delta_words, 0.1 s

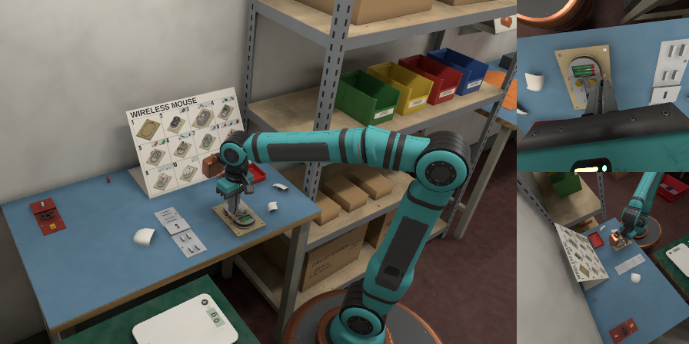R -3 956 1122, -1 100 -1, -74 -1 -67, 5. Camera 1829, 5 58 81, 100 -8 0

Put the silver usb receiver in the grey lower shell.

R right 28 down 11 away 23 cw 7 tipright 1 close 5
